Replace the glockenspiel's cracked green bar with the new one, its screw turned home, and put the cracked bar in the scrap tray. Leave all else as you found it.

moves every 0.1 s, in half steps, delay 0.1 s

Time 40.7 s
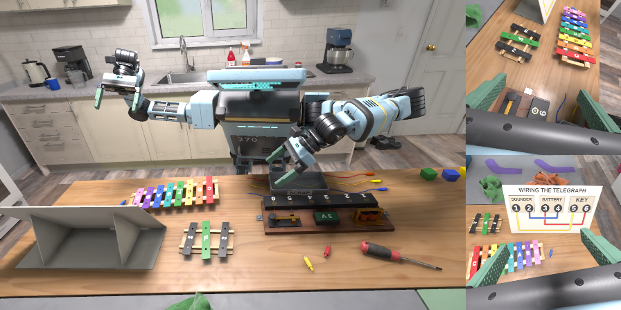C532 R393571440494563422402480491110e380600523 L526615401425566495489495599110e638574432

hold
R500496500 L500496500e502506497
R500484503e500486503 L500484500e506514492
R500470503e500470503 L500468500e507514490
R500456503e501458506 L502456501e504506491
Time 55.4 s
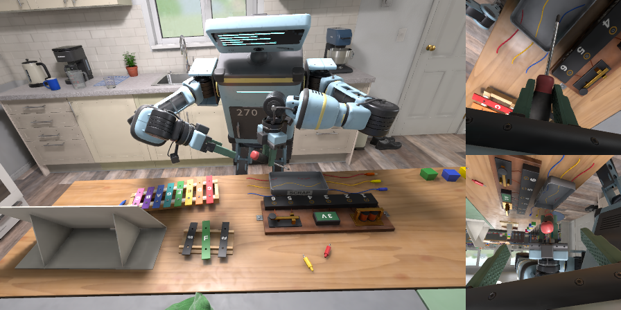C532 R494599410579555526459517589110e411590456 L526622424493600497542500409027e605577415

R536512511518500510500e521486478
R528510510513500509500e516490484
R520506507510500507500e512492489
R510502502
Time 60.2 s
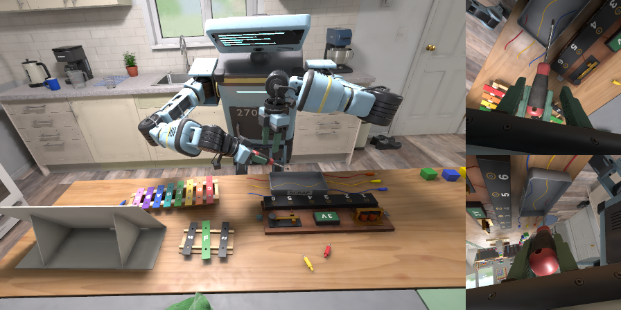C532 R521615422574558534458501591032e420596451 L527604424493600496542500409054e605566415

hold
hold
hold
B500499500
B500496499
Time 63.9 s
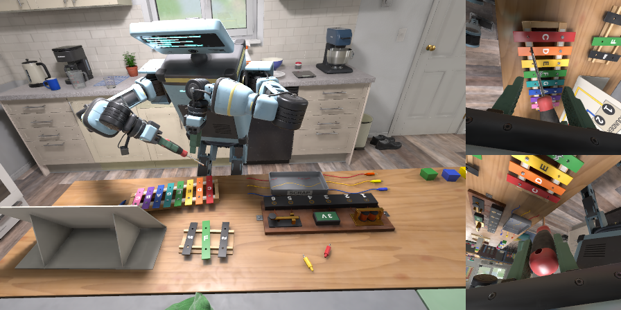C532 R440605430564573525434535567032e354587470 L459612435482597482484479404060e540571421

R449470486446438511500 L490546493458576497500e517512504
R475474480448436512500 L491546491456574493500
R500480476454434514500 L491546491455572491500
R512482472458432515500 L490542490452568488500
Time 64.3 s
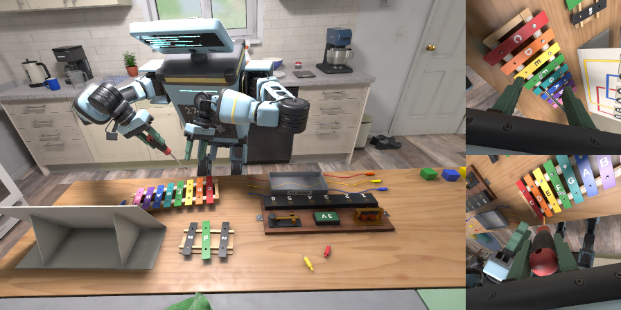C532 R431599426544588518410544506032e355578467 L456623433469588464432453444060e544576422

R520488472460432516500 L489542488450566484500
R521492473464432516500e544464472 L488542489448564480500
R518496474467428519500e541450477 L488542489446562479500
R516502474472426519500e541454480 L488540486444560475500e481498496
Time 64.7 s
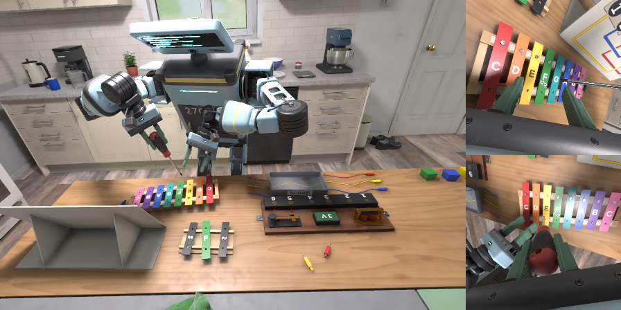C532 R435597420525596511418527450032e365570461 L454633431458576450412453503060e543578422

R519510477475426522500e541456483 L486540485441556473500e470494494
R521518481478426521500e542460485 L484538484441552473500
R517526483483434520500 L483538483445546474500
R512532486489444516500 L482534480453536477500
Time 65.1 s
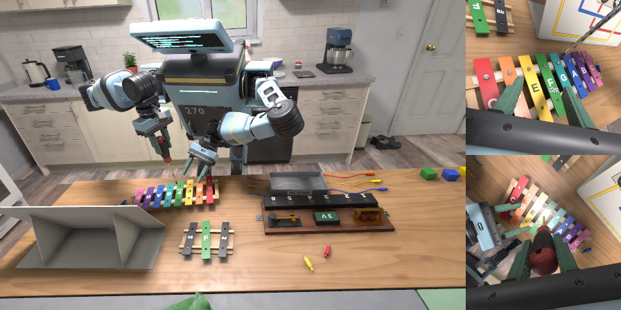C532 R438599416507600504449507414032e372563458 L451640428451562439415479548060e538577421

R506532492494462513500 L484526484468524483500
R502522497495480507500 L489516488482512490500
R500512500499492502500 L495508494
L498502499498502499500
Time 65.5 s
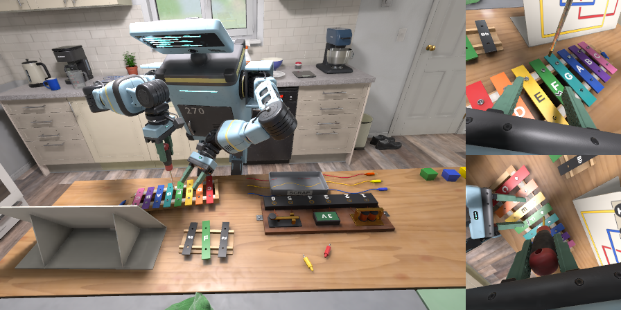C532 R440606414499600500471500404032e376564456 L448646425447554435422500563060e531578420

R500500500500500500500
hold
R502500501500502500500
R500500500500512500500
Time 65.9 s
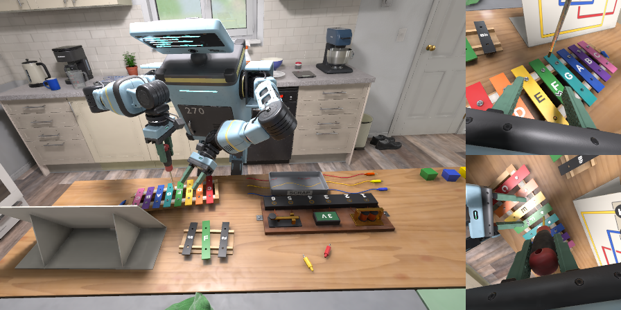C532 R440606414499600500471500404032e376564456 L448645425447554435423500564060e532578420

R500502500500526500500
R501506498500550500500
R501510498500572500500
R501512498500588500500
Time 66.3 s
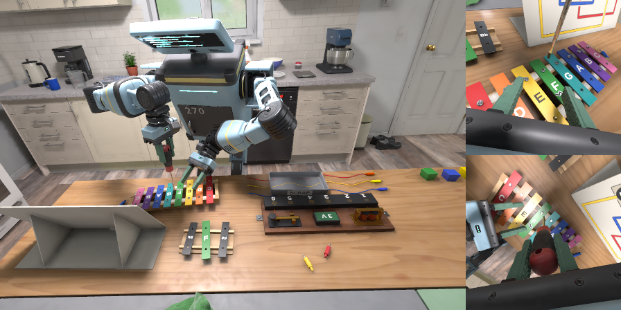C532 R440607414499600501440500420032e377564456 L448645425447554435423500563060e532578420

R501512498501596498500
R501512498501600498500
R500514500500600500500
R500514500500592500500
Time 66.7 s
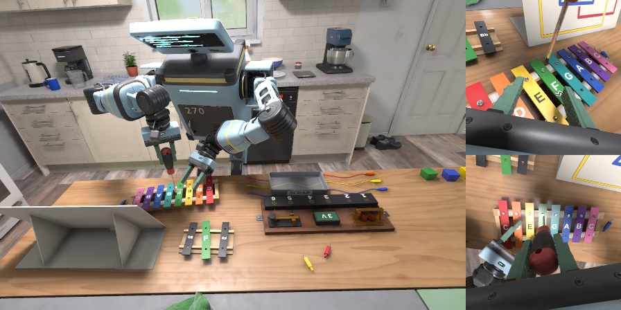C532 R440610414500600502402500481032e376565456 L448645425447555435423500563060e532578420

R500510500501582498500
R500506500501560498500
R500504500500538500500
R500502500500518500500
